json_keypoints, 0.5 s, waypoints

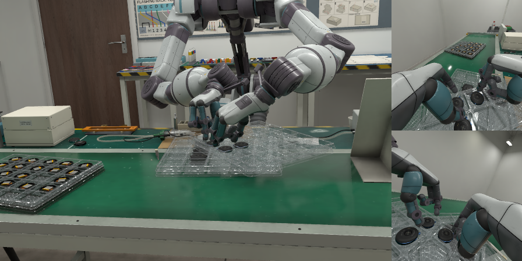R 812 104 78, 44 10 -89, 84 -41 36, 0, tips 30 54 100, 26 59 153, 8 54 93. L 860 186 84, -30 -36 -88, -77 64 0, 27, tips 21 -25 153, 22 -91 155, 9 -54 93. Base. Camera 1962 519 441, -90 -35 -27, -34 94 -6
{"right": {"points": [759.6, 91.8, 185.3, 803.5, 108.3, 74.4, 820.2, 100.1, 81.6], "thumb": [29.8, 53.7, 100.1], "index": [26.0, 59.3, 153.4], "middle": [8.0, 54.3, 93.1]}, "left": {"points": [896.4, 229.0, 189.9, 842.2, 200.7, 84.0, 878.1, 170.6, 84.1], "thumb": [21.4, -25.2, 153.1], "index": [21.9, -90.9, 154.9], "middle": [8.6, -54.2, 92.8]}, "base": [0.0, 0.0, 0.000]}

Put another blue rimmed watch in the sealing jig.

{"right": {"points": [758.7, 98.3, 178.3, 802.6, 114.9, 67.4, 819.4, 106.7, 74.6], "thumb": [29.8, 54.4, 99.6], "index": [25.8, 60.4, 153.5], "middle": [8.0, 54.3, 93.0]}, "left": {"points": [896.6, 228.5, 181.9, 842.5, 200.2, 76.0, 878.4, 170.2, 76.0], "thumb": [21.3, -25.2, 153.0], "index": [21.8, -90.8, 154.8], "middle": [8.8, -54.2, 92.6]}}
